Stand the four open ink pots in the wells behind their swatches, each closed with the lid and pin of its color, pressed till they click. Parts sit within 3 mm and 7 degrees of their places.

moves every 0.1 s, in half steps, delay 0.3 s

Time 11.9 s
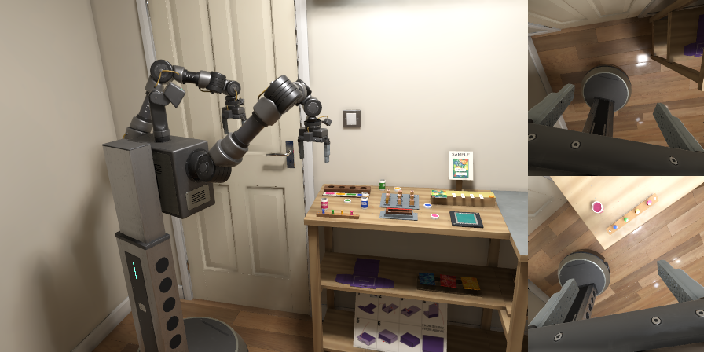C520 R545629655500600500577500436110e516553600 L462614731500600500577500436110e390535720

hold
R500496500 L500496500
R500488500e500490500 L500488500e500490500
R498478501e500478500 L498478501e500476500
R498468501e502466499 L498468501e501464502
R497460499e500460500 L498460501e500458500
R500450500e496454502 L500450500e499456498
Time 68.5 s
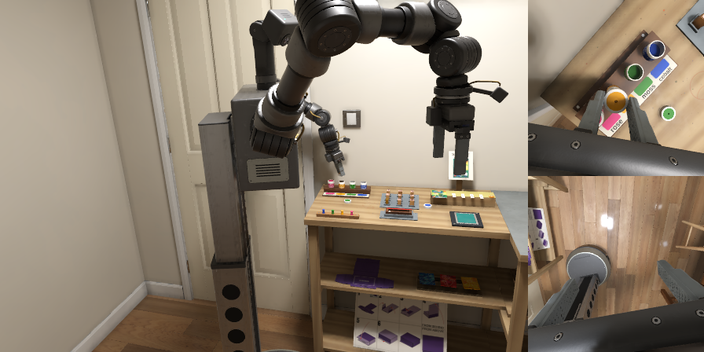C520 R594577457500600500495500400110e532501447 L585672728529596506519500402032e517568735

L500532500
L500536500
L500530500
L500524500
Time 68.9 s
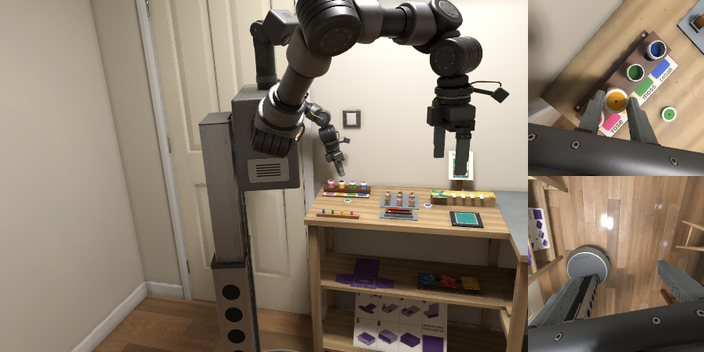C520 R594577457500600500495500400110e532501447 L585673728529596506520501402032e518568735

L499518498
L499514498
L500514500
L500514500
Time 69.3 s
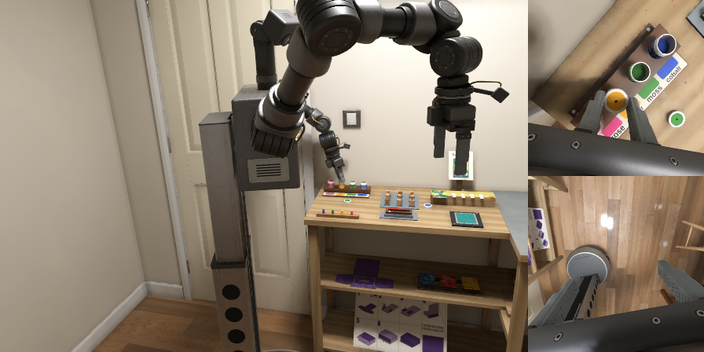C520 R595577457500600500495500400110e532501447 L585680728528596506519501402032e521570734

L500516500498500501500
L500518500
hold
hold
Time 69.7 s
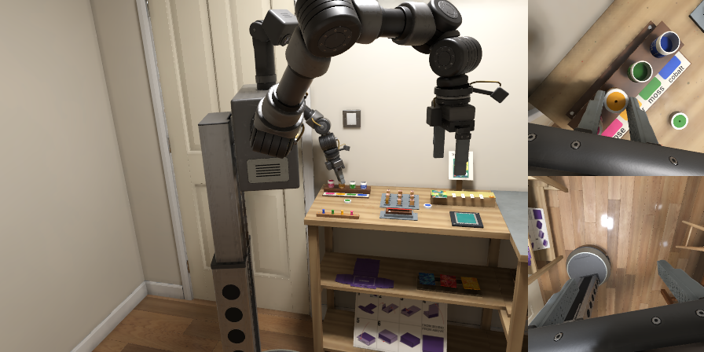C520 R594577456500600500495500400110e532501447 L585681728529595507520501402032e522571734

hold
L500508500
L500502500499500503510
L500500500
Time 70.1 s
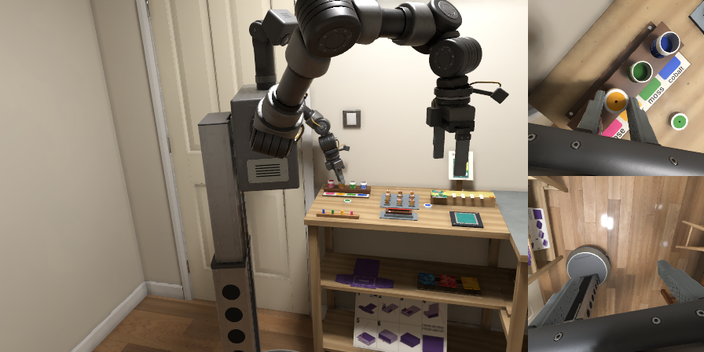C520 R594577456500600500495500400110e532501447 L585682728530595506520500402032e522571734

hold
hold
L500496500
L507484501
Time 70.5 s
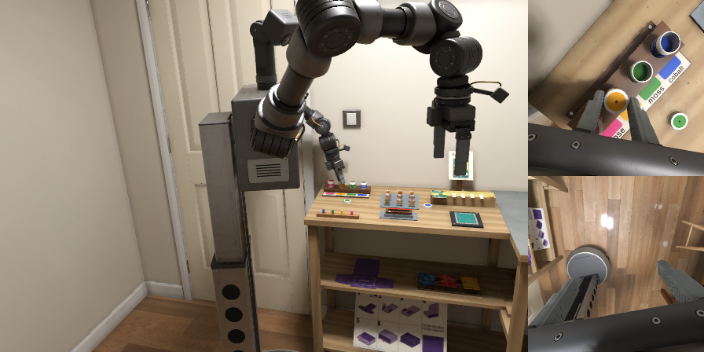C520 R595577457500600500495500400110e532501447 L585682728529596506520500402041e522571734

L512476503
L510482502
L504492500
hold
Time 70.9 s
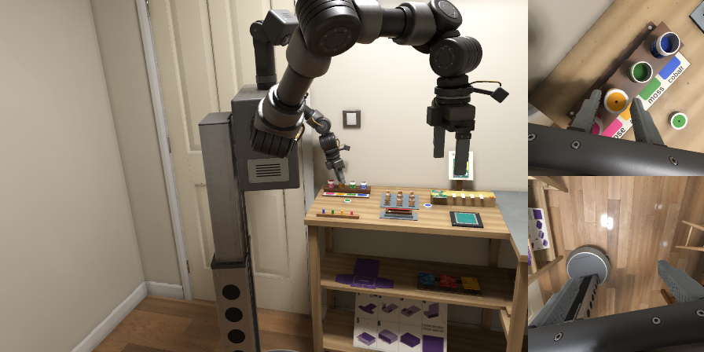C520 R594577456500600500495500400110e532501447 L586680728529596506520500402042e522571734

L500498500
L500500500500500500474
L500500500
hold
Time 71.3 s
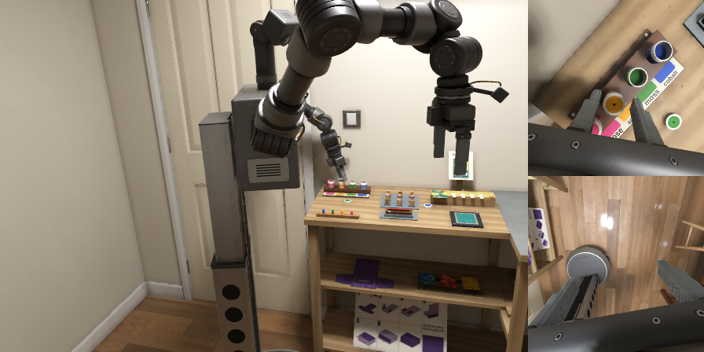C520 R594577457500600500495500400110e532501447 L587678728529596506520500402042e521570734

hold
hold
hold
hold
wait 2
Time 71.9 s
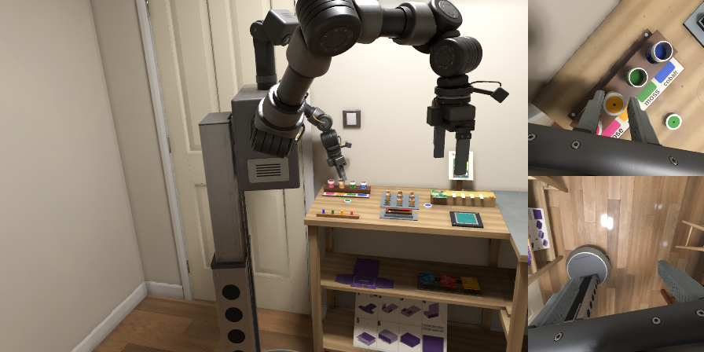C520 R595577457500600500495500400110e532501447 L587678728529596506520500402026e521570734

L500508500
L500516500
L500524500
L498526501
L498528501
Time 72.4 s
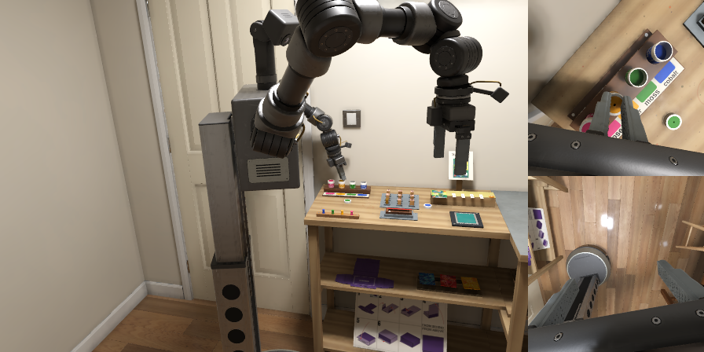C520 R594577457500600500495500400110e532501447 L587678728529596506520500402016e522570734

L498524501
L500508500
L500492500
L500488500
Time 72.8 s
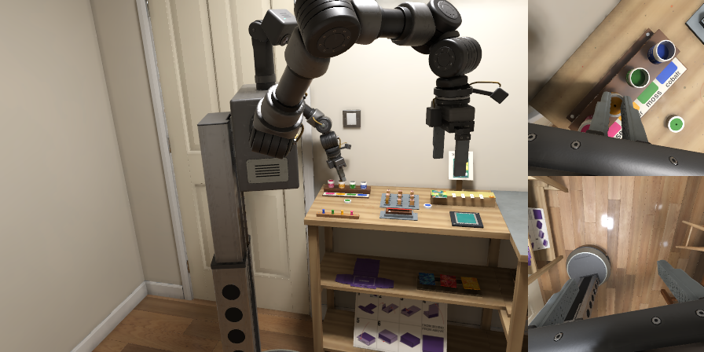C520 R594577456500600500495500400110e532501447 L587680728530595506520500402016e523571734

hold
hold
hold
hold
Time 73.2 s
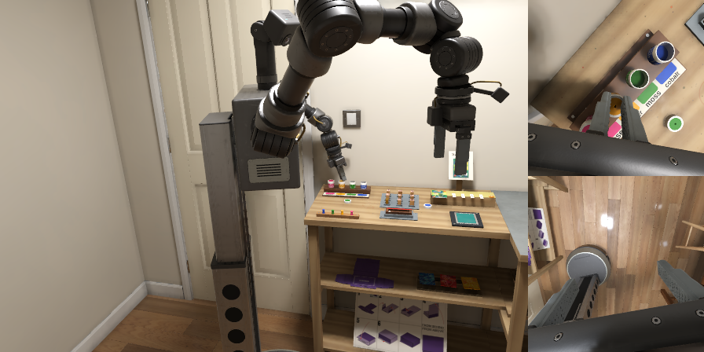C520 R595577457500600500495500400110e532501447 L588679729528596506520500402016e522570734

hold
L502502504
L501502502
hold
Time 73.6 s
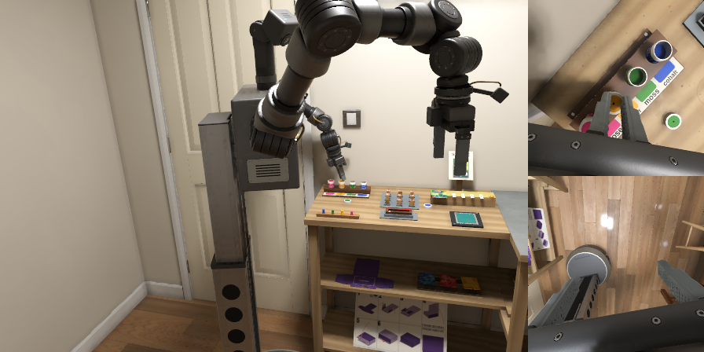C520 R594577456500600500495500400110e532501447 L587678728529596506520500402016e521570734

hold
hold
hold
L499490494499502503500
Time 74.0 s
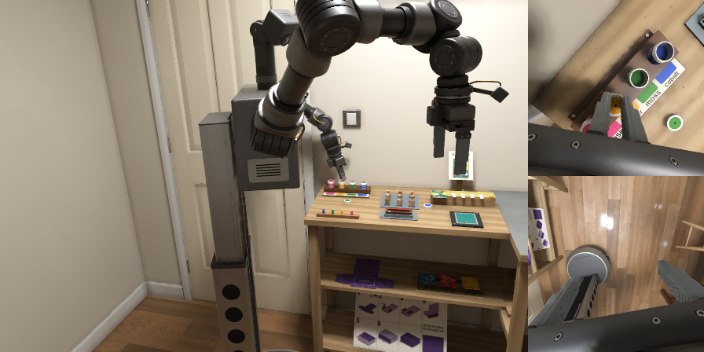C520 R594577457500600500495500400110e532501447 L587678728529596506520500402016e522570734

L497482482500506504500
L495488452498512512500
L491502423498518520537
L494516405498522525500e567522489
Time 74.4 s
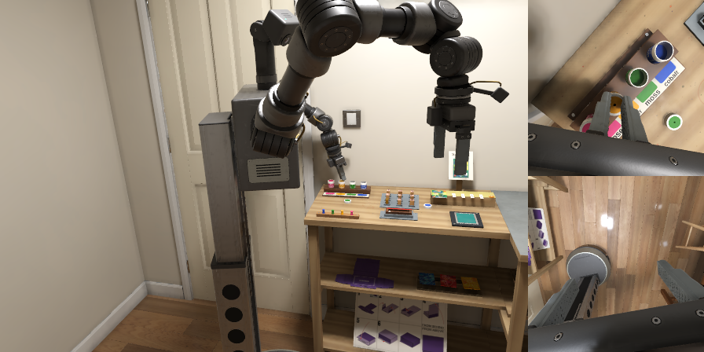C520 R595577457500600500495500400110e532501447 L587678728528596505519500402016e522570734

L495528402498522525500e581528481
L501534406499522524500e591530474
L500538418501520523500e589536469
L502532443500512515500
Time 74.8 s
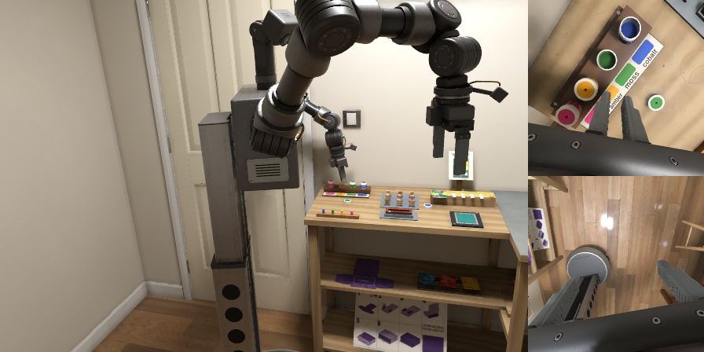C520 R594576457500600500495500400110e532500447 L586678714516599501508500400024e529573733

L501524467499506507500
L500512485499502503500
hold
hold
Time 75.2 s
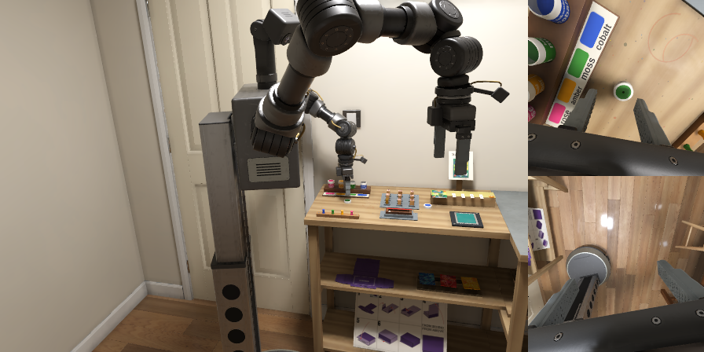C520 R595577456500600500495500400110e532500447 L586685697501600500494500400053e546579727

hold
hold
hold
L499500498
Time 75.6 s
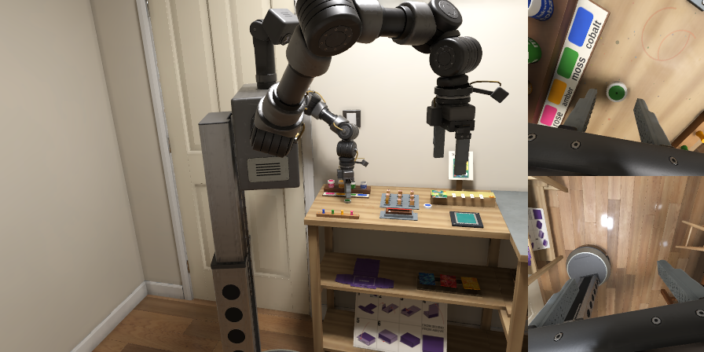C520 R594577457500600500495500400110e532500447 L586686695500600500493500400053e547581726

L499498498
hold
hold
hold
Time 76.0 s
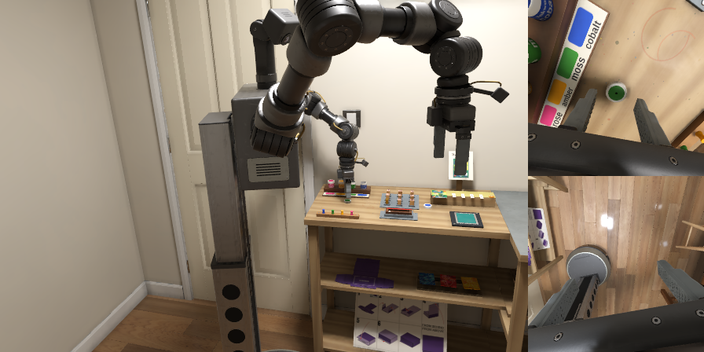C520 R595577457500600500495500400110e532500447 L586686695500600500494500400053e547581726

L500510500
L500520500
L499528498
L499532498
L500528500
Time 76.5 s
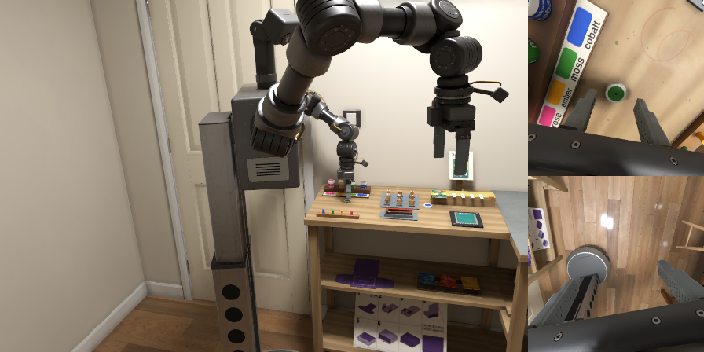C520 R594577457500600500495500400110e532500447 L586688695500600500494500400053e548581726

L500520500
hold
hold
hold
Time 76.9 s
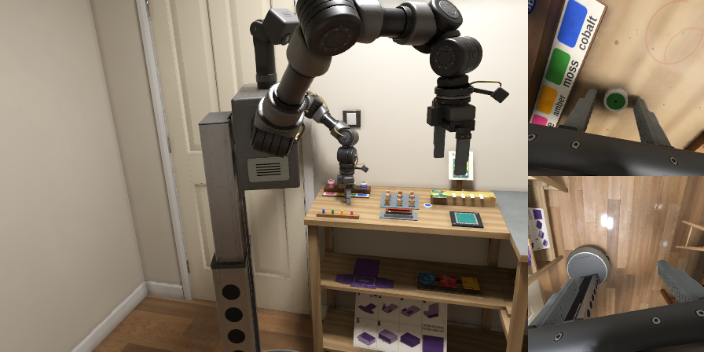C520 R595577457500600500495500400110e532500447 L586693695500600500494500400053e549584725

L500500500500500500465
hold
hold
hold
hold
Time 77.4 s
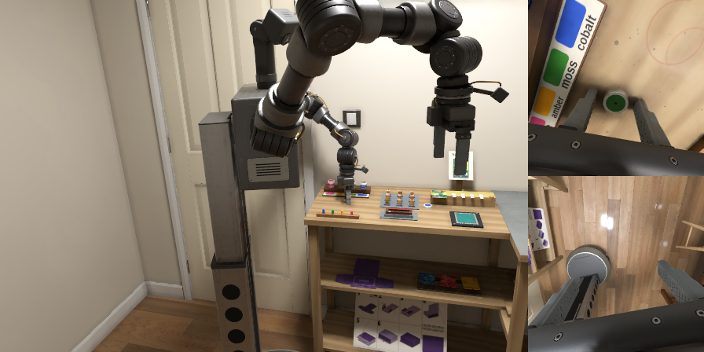C520 R594577457500600500495500400110e532500447 L586694695500600500494500400047e550585725

hold
L500492500
L501478502
L507460517
L515446539
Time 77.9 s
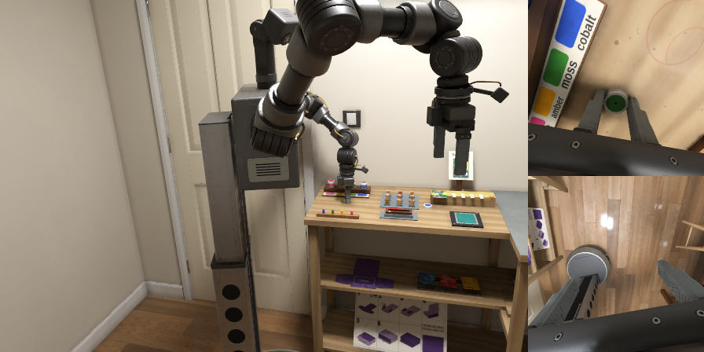C520 R594577457500600500495500400110e532500447 L586694695500600500494500400032e550585725

L522440562
L529442579
L534448585
L535452587
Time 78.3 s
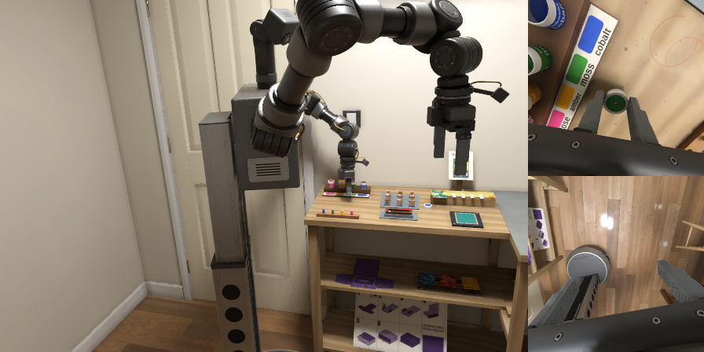C520 R595577456500600500495500400110e532500447 L588685700500600500493500400032e547581727

L530464574
L520478552
L513490529
hold
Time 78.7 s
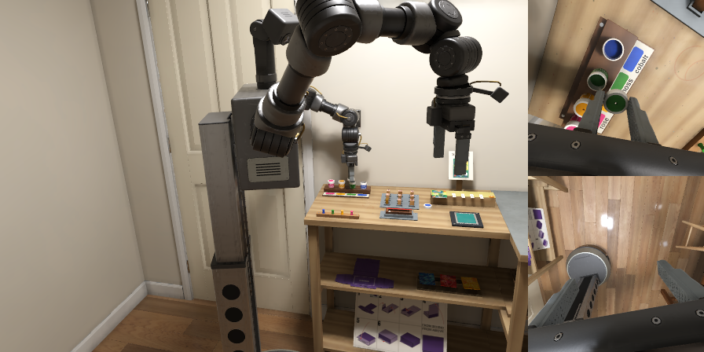C520 R594577457500600500495500400110e532500447 L595674718500600499494499400032e543575729

L501500502
hold
hold
hold
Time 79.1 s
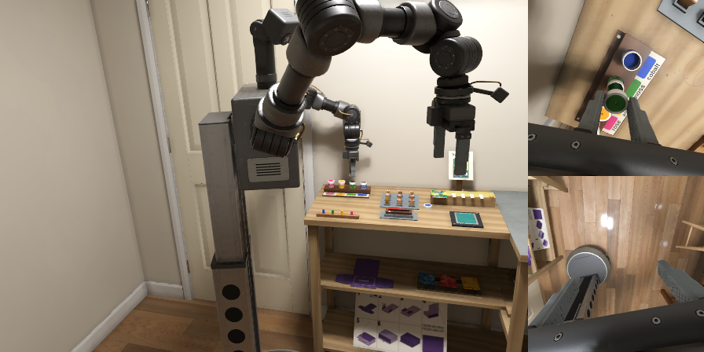C520 R595577457500600500495500400110e532500447 L598672723500600500493500400032e544575729

L501516502
L503532501
L502536499e515508494
L500530500
L500522500
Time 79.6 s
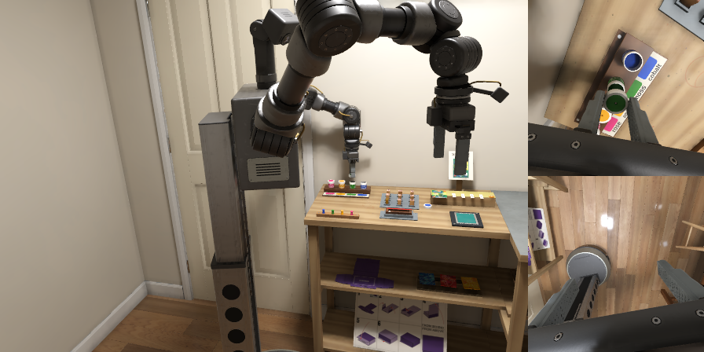C520 R594577457500600500495500400110e532500447 L598675724500600500494500400032e544575729

L500518500
L500512500
L500508500500500500510
hold
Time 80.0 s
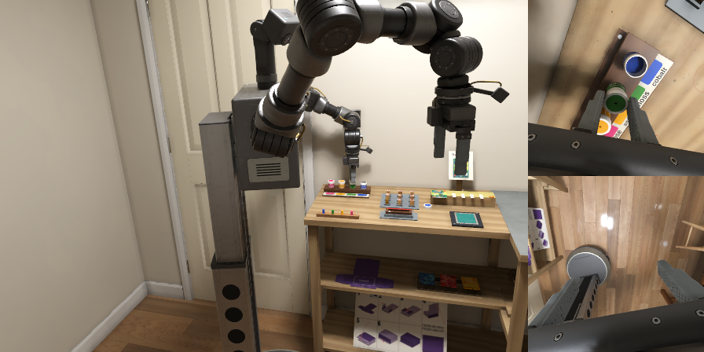C520 R595577457500600500495500400110e532500447 L598681724500600500494500400032e547577727

hold
hold
L500498500
L498486501
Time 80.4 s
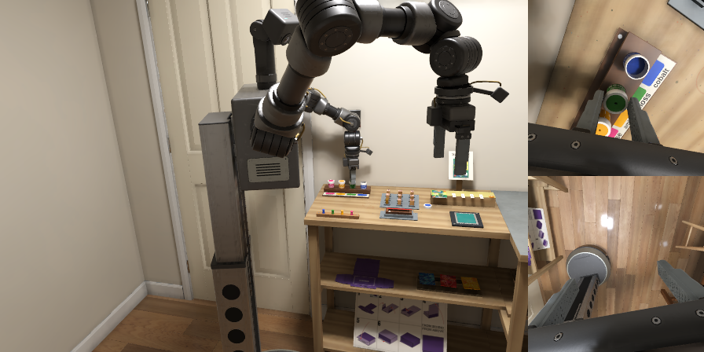C520 R594577457500600500495500400110e532500447 L598682724500600500494500400041e547578727

L497476499
L497480499
hold
L500498500
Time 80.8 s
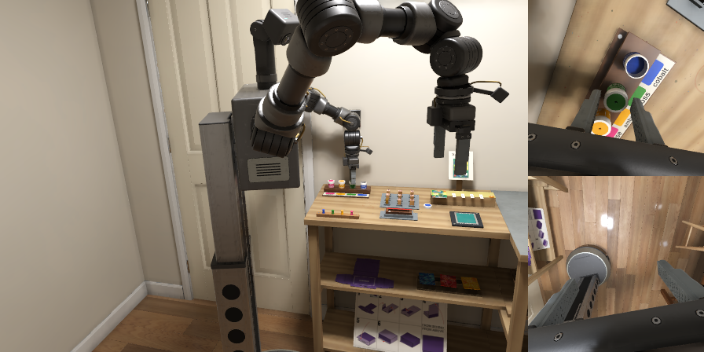C520 R595577457500600500495500400110e532500447 L598680724500600500494500400042e547577727

L500500500501500502474
hold
L500500500
hold
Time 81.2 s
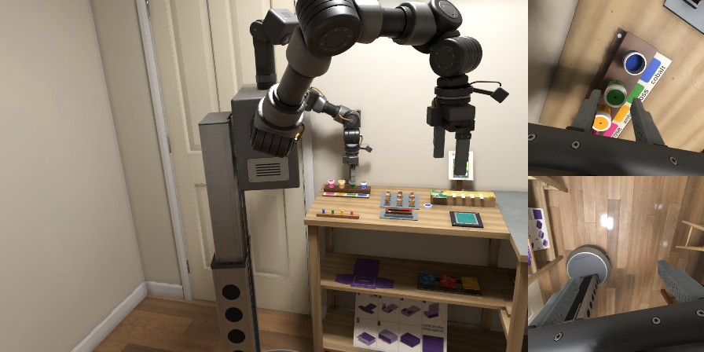C520 R594577457500600500495500400110e532500447 L597679724500600500494500400042e546576728

hold
hold
hold
L500508500
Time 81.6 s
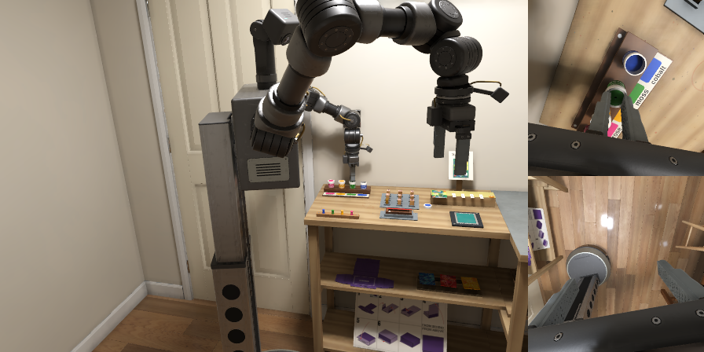C520 R594577457500600500495500400110e532500447 L597679724499600500494500400016e546576728

L500516500
L500524500
L500526500
L500526500
L498524501
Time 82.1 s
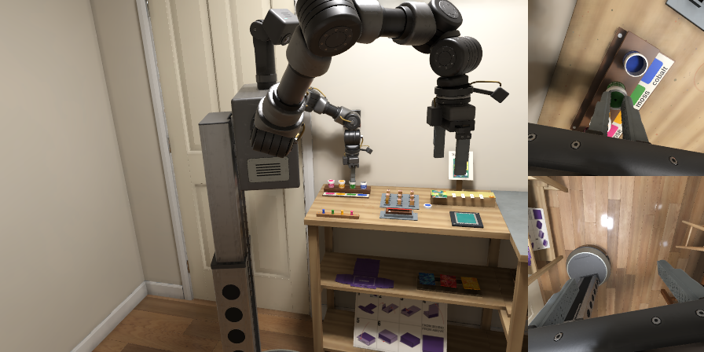C520 R594577457500600500495500400110e532500447 L597680724499600500494500400016e547577727

L498508501
L498492501
L501488502
hold
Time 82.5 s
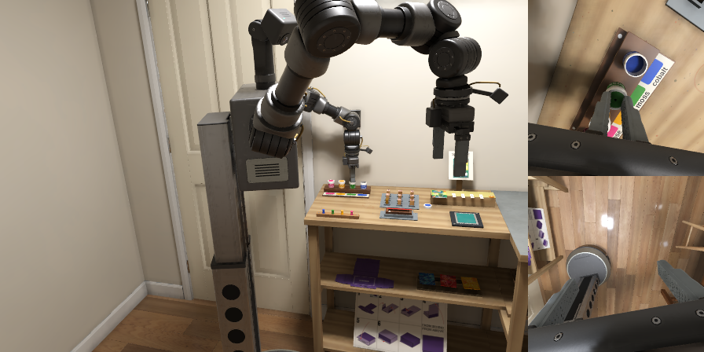C520 R594577456500600500495500400110e532500447 L597680723500600501494501400016e547578727

L497494497
hold
L502498499
L510494493
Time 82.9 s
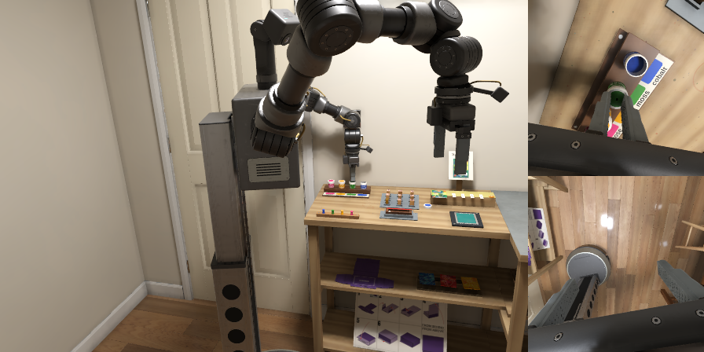C520 R595577457500600500495500400110e532500447 L598679724500600500494500400016e546577727

L521488482499500498500
L546490461500500496500
L571496437500500496537
L588502426e581514457
